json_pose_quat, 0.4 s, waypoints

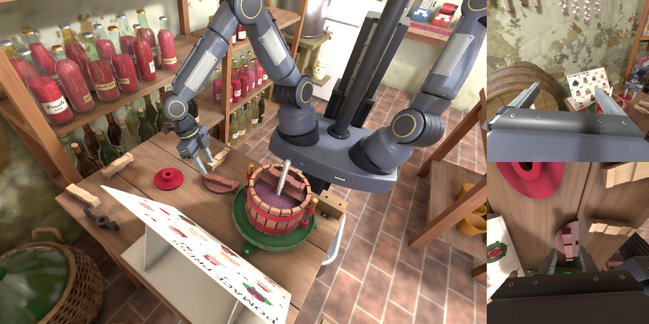R 394 -355 847, -5 39 -92, -99 -12 1, 44. L 332 277 1200, 82 -57 -7, -57 -81 -14, 110. Base. Camera 850 -43 1439, -64 -26 -72, -44 89 7
{"right": {"position": [0.394, -0.355, 0.847], "rotation": [0.130, -0.734, 0.649, 0.152], "gripper": 0.044}, "left": {"position": [0.332, 0.277, 1.200], "rotation": [0.156, 0.681, -0.268, 0.664], "gripper": 0.110}, "base": [0.000, 0.000, 0.000]}

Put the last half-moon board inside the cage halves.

{"right": {"position": [0.392, -0.335, 0.792], "rotation": [0.134, -0.734, 0.648, 0.151]}, "left": {"position": [0.331, 0.277, 1.200], "rotation": [0.156, 0.681, -0.267, 0.664]}}
